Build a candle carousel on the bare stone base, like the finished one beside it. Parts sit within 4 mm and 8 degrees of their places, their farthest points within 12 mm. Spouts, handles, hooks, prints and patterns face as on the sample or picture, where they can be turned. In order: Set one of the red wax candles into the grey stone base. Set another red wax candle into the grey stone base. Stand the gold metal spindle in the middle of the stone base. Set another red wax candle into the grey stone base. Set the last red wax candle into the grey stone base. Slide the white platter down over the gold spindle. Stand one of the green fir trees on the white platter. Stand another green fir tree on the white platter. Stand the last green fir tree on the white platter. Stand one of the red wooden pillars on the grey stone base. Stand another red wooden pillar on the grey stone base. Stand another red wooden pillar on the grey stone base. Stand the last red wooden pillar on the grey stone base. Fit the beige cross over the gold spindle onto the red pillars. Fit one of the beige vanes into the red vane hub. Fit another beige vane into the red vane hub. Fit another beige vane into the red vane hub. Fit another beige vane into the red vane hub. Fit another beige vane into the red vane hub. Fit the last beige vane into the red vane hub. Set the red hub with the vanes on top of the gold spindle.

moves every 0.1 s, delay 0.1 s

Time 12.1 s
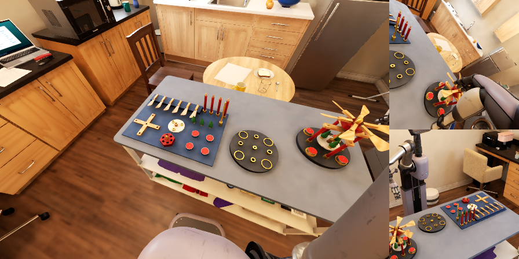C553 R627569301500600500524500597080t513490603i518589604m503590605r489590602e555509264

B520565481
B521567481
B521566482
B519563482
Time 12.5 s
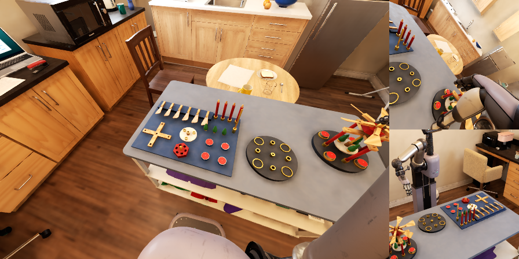C553 R627568301500600500524500597080t513490603i518589604m503590605r489590602e556509264

B518559483
B516553485
B513545488
B510535490
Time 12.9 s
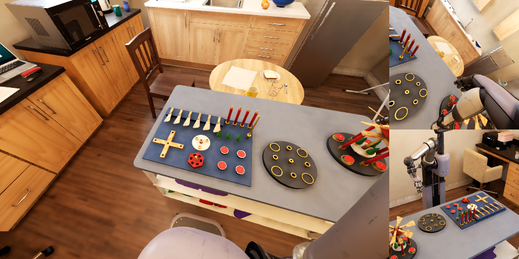C554 R627568301500600500524500597080t513490603i518589604m503590605r489590602e556509264

B508525493
B505514496
hold
hold
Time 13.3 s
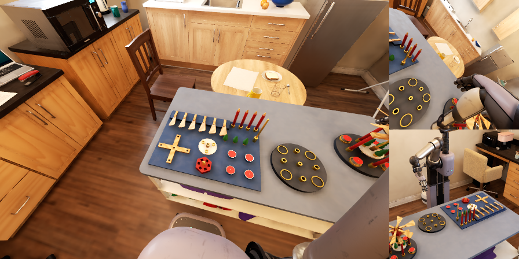C554 R627568301500600500524500597080t513490603i518589604m503590605r489590602e554509264

hold
hold
hold
hold
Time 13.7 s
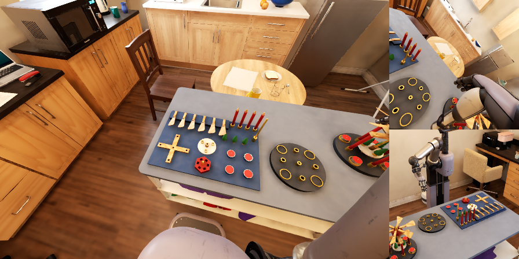C553 R627569301500600500524500597080t513490603i518589604m503590605r489590602e553509265

R498501500
R495506500499499502500
R490513502497498505500
R483521504495496509500e507502501
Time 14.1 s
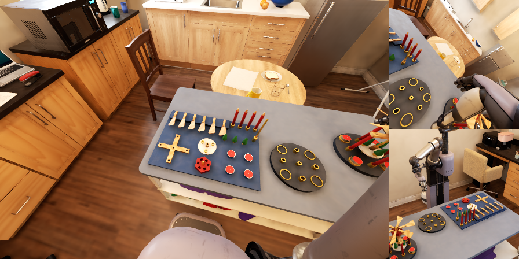C553 R626570301499600499523501597080t513490603i518589604m503590605r489590602e553509265

R475529505492494513500e510502500
R468536504490492516500e512502499
R459541503488490519500e514504501
R451544502487488521500e515505502
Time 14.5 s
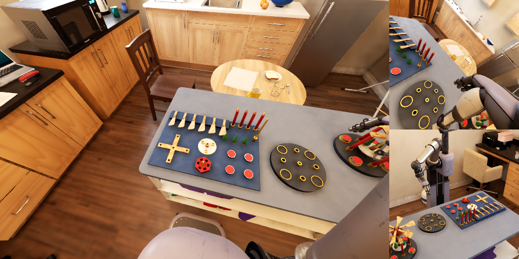C553 R618580302484598490515513598080t513490603i518589604m503590605r489590602e556509265

R443545501485485523500e517506502
R436544497483483524500e519507501
R430541493481480525500e521509501
R425535489480477526500e522510501
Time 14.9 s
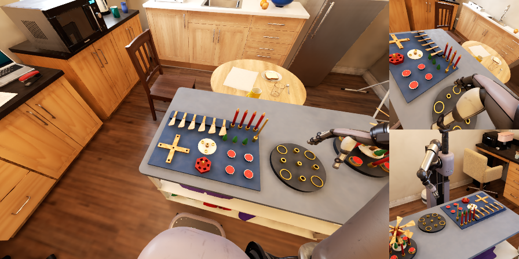C553 R598595302463587469493531595080t513490603i518589604m503590605r489590602e561511266

R423527484479474525500e523510500
R423519480479471524500e524511500
R426511476480468521500e524511498
R431503473482466518500e525512498
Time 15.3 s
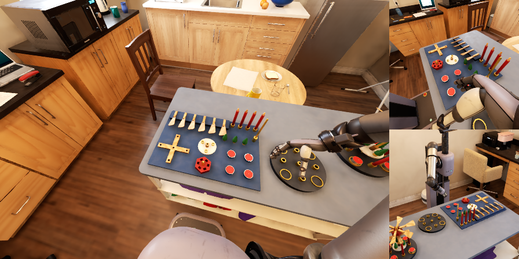C554 R573603295455564437455544577080t513490603i518589604m503590605r489590602e568515266

R439497471484464514500e525513497
R449493470486462509500e525515497
R460491471487461502500e525517498
R472492474489462493500e525520500
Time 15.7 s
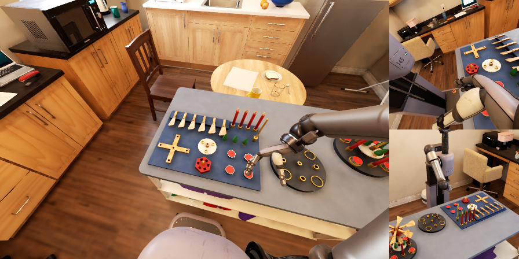C553 R554602285479544413422547542080t513490603i518589604m503590605r489590602e576519266

R484495479493465484500e525522501
R494500487499470475500e524525503
R502503498507476468500e523527503
R506505510516484464500e522528503
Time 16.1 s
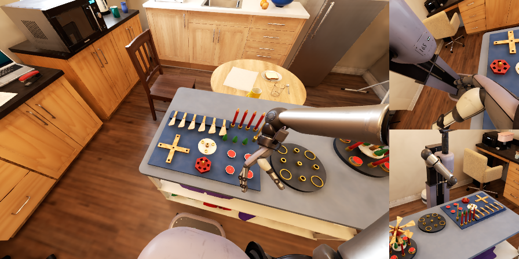C554 R550601278523536409423564506080t513490603i518589604m503590605r489590602e584526266

R508506522525493464500e522529501
R507505531533503466500e522530499
R505504538539513470500e523532496
R504501542543521475500e522533494
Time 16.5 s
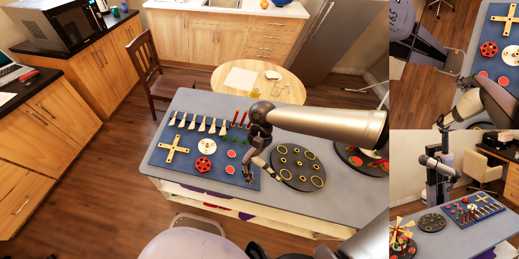C554 R554603286546544423454586521080t513490603i518589604m503590605r489590602e592535266

R504498543545528481500e521532491
R505495543544533488500e520530488
R507492541543536493500e519529486
R509489539541537498500e517527485
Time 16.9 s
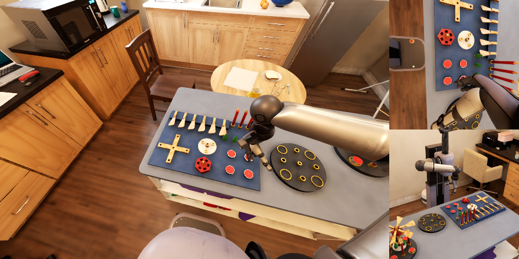C554 R555603300536570438487569571080t513490603i518589604m503590605r489590602e599546264

R511485536538536500500e515525485
R513483532535535503500e513521484
R515481528532532504500e511519485
R516481524529529505500e510515484
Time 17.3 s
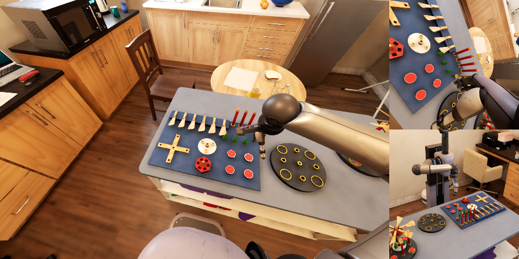C554 R558600313515592464522533592080t513490603i518589604m503590605r489590602e604554259

R516481520526525504500e508515487
R515483516522521504500e506511488
R513485512518517504500e505508489
R509488508513513503500e504506492
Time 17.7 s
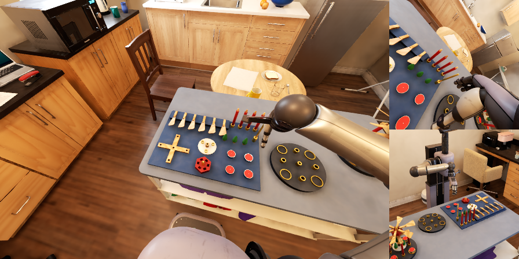C553 R564594321503599490547508588080t513490603i518589604m503590605r489590602e607559254

R506491505509509502500
hold
hold
hold
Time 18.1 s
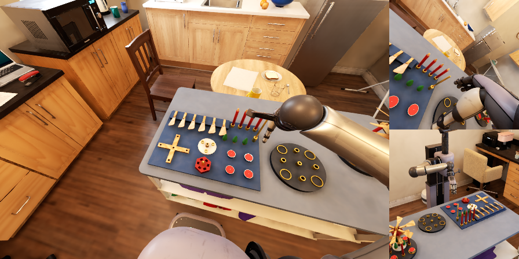C553 R566591323500600500556500583080t513490603i518589604m503590605r489590602e608561252

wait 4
R498499500
hold
hold
hold
R499500499
R499505499e500506499
R499511500e501513499
R499516500e500518500
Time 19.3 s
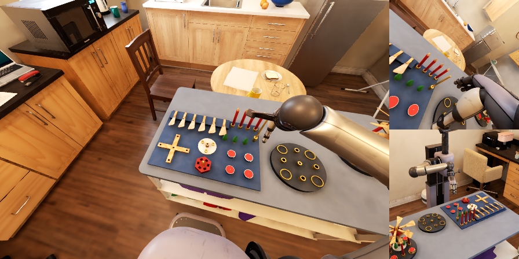C553 R566591323500600500556500583080t513490603i518589604m503590605r489590602e608560252

R499513500e500515500
R499508500
hold
hold
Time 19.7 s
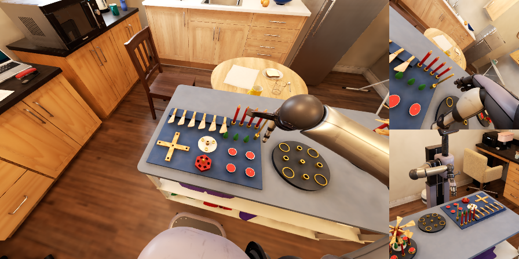C554 R566591323500600500556500583080t513490603i518589604m503590605r489590602e608560252

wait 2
Ri501500500r500495501
Rm501500500r500472498
Ri502500500m502500500r501448478
Rr502452460
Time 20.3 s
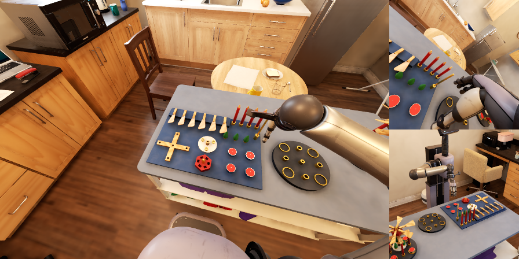C553 R566591323500600500556500583080t513490603i519589604m504590605r490573603e608560252

Rr501473457
Rr500492475
Rr501499492
Rr501500496
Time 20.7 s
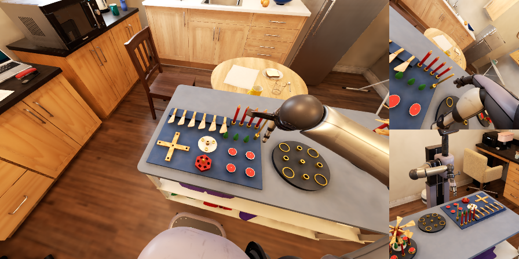C553 R566591323500600500556500583080t513489603i520589604m505590605r491534559e608560252

R499504500
R499513500r500500497
R499526500t500507501i500490501m500492500
R499541500t500512501i500485501m500488500
R499551500t500512501m500488500
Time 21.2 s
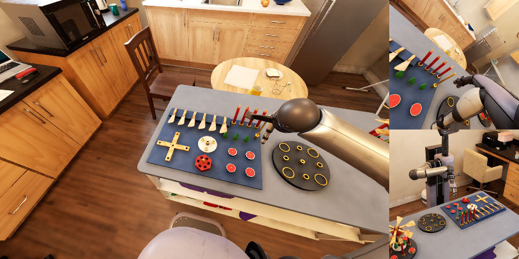C553 R566595323500600500556500583080t513491604i520587605m505588605r492534556e608562252

R500557499t500512500i500496500m500489500
R500559499t500505500i500496500m500495500e502521499
R500559499t500505500m500495500
R499555500t500509500i500494500m500497500r500500499
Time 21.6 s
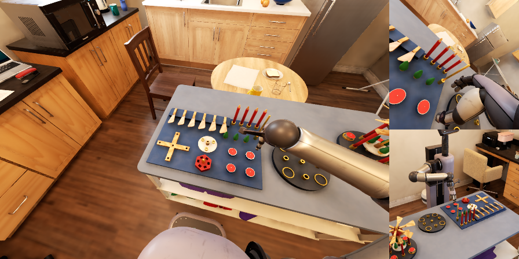C553 R566612323500600500556500583057t513505605i520575605m505574605r492533556e609567251

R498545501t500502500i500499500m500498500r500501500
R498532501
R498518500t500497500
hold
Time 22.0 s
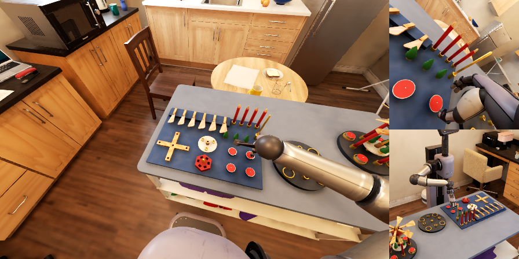C554 R566628323500600500556500583050t513509605i520571605m505572605r492534555e608572252

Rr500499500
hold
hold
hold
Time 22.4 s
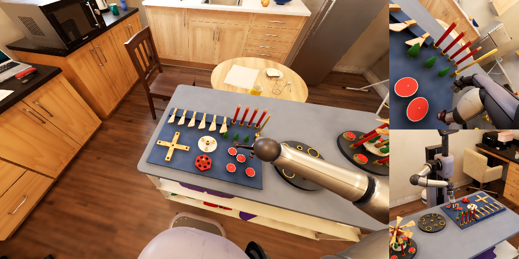C553 R566631323500600500556500583052t513507605i520572605m505572605r492534556e608573253

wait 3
R488497497
R477495493e494503513
R467497490501500499500e492506519
R466501490
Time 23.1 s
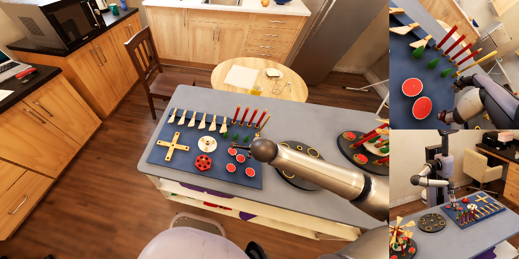C553 R562630322500600500556500583052t513507605i520572605m505572605r492533555e607573254

R475503492
hold
hold
hold
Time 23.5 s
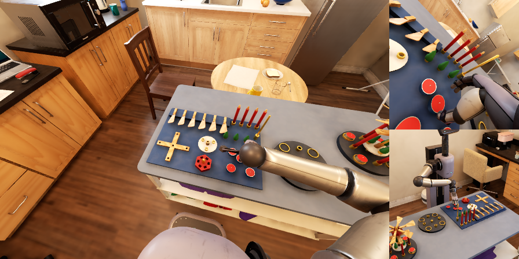C554 R555631320501600501556499583052t513507605i520572605m505572605r492533555e605575260

hold
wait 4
R499511500499500500500
R499522499t500504500i500496500m500496500
R498528499m500495500
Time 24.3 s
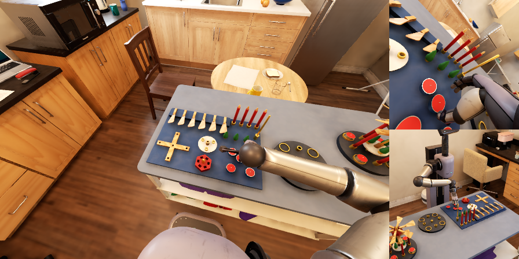C553 R555631320501600501556499583052t513507605i520572605m505572605r492533555e605575260

R499525500t500505500i500495500m500495500
R499517500t500504500i500495500m500495500
R499508500500500501500t500504500i500495500m500495500
Rt500504500i500495500m500495500
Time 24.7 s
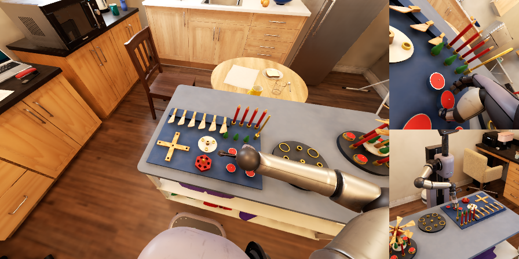C554 R554640320501600500556500583042t513512605i520566605m505566605r492533555e604578261

Rt500504500i500495500m500495500
Rt500504500i500495500m500495500
Rt500500499i500499500m500499500
Rt500505499i500498499m500498499
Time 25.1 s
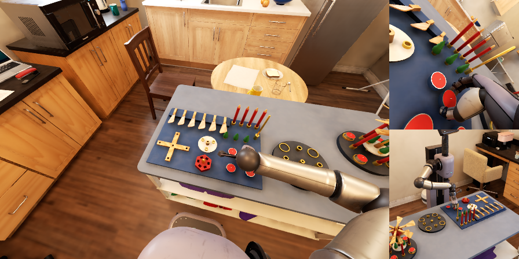C553 R554640320500600500556500583034t513514605i520561606m505561606r492533555e604579261

Rt501510498i500497499m500497498r500500498
Rt501513498i499495499m500495498
Rr500500497
Ri499494499m500494499
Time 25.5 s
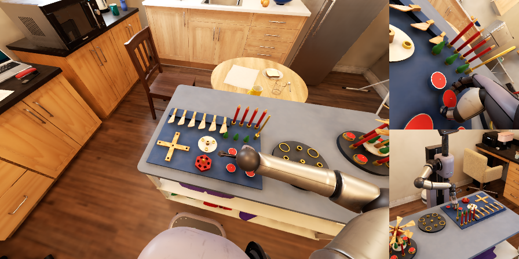C553 R554640320500600500556500583032t513516604i520561605m505561605r492533554e604579261

Rr500500498
Rr500500498
Rr500500498
R501497500
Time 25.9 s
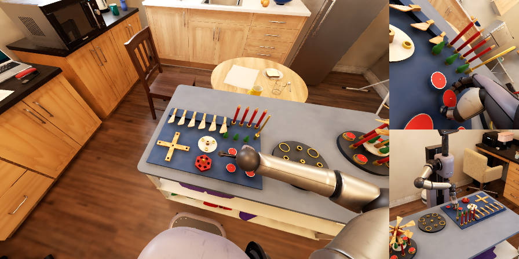C553 R554640320500600500556500583032t513516604i520561605m505560605r492533551e604579261

R505493500500501500500t500511498r500500498
R517488502
R534486503500502499500
R550486505500503499500r500501498
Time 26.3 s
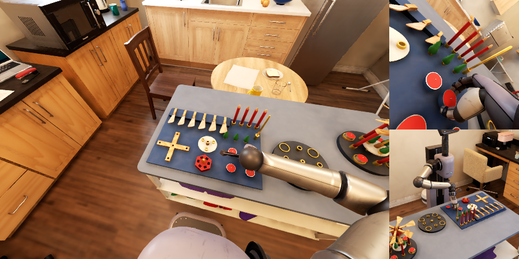C554 R558638320500600500557501582032t513516604i520561605m505560605r492533549e605578259

R561487505500504500500
R566487506500504500500
R567487506500504500500
R567489506500504499500r500501499
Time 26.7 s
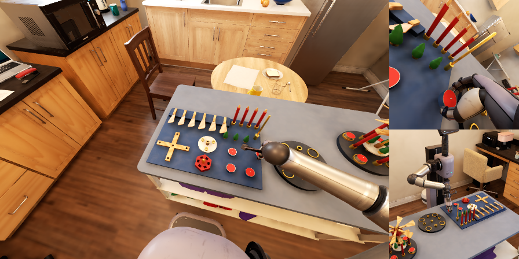C553 R577634322500600499560501580032t513516604i520561605m505560605r492534548e610573247

R567490506500504500500
R568491505500504500500
R568492505501504500500
R568495505501504499500
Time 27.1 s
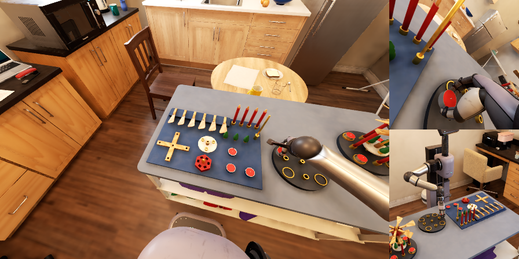C553 R600631323499600499564501577032t513516604i520561605m505560605r492535547e611571237

R568498505500504499500
R568502506500504499500e499503500
R567506506500504500500e499504505
R560511505501504500500e499506509
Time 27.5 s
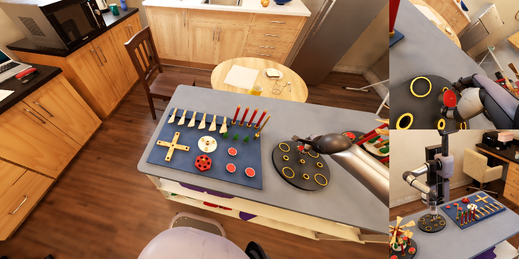C553 R623631325500600499567501574032t513516604i520561605m505560605r492535547e611570234

R548514503500503499500
R532513502500503499500
hold
hold
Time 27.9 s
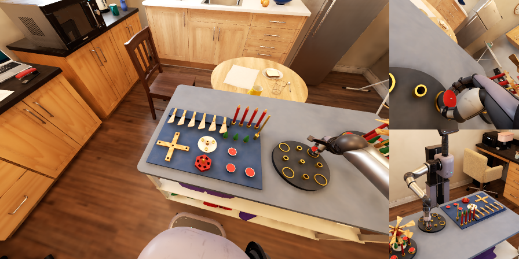C553 R639635326500600499570501572032t513516604i520561605m505560605r492535547e611572237

R501500500
hold
hold
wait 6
R498499499501500499500
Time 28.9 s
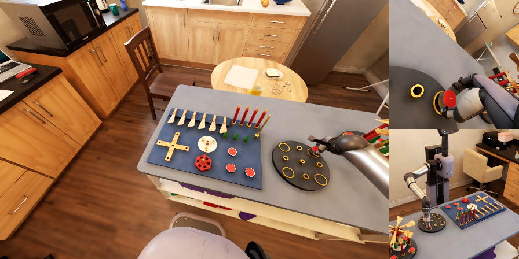C553 R640636326500600499570500571032t513516604i520561605m505560605r492535547e611572238

R496500498502499498500
R495502498502499498500
R496504499
R498505499501500499500
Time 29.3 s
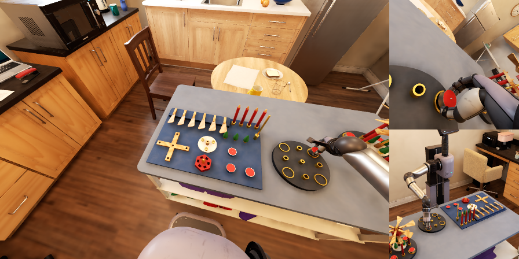C553 R639636326502600501570498572032t513516604i520561605m505560605r492535547e611572236

R499506500
R499505500
R499503500
hold
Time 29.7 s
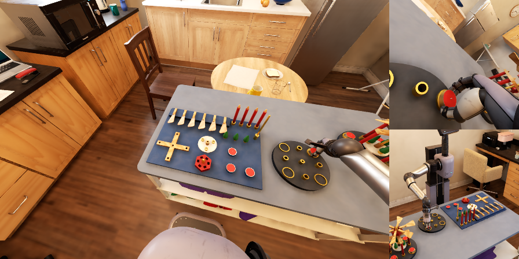C553 R639638326502600502570497572032t513516604i520561605m505560605r492535547e611573236

hold
Rt501508499i500496499m500496498r500501500
R499498500t500503500i500498500m500498500r500501500
Rt500499500i500501500m500501500r500499500
Rt500498500i500502500m500502500r500499500
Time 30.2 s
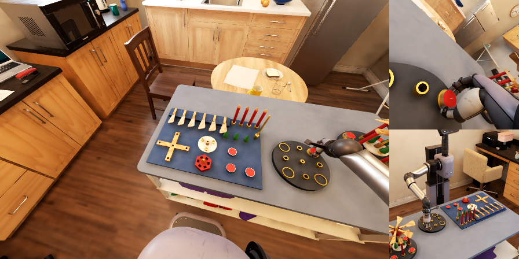C553 R639638326502600502570497572033t513515604i520561605m505561605r492536547e611573237

Rt500497500i500504500m500504500
hold
Rm500504500r500500501
Rm500502500r500499504
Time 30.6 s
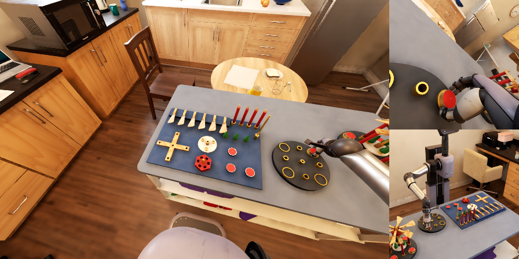C553 R639638326502600502570497572039t513513604i520564605m505564605r492535547e611573237

R498496500t500495500i500506500m500507500r500499506
R496491499r500499506
R486486499i500505500r500500505
R471486499500499500500r500500503
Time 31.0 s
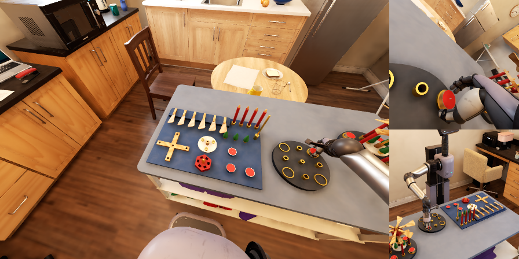C553 R639637326502600502570497572048t512509604i520569605m505570605r492534552e611572236

R455488499499498500500i500501500
R443490499499497500500r500500501
R436492499499496500500
R433494499500496501500
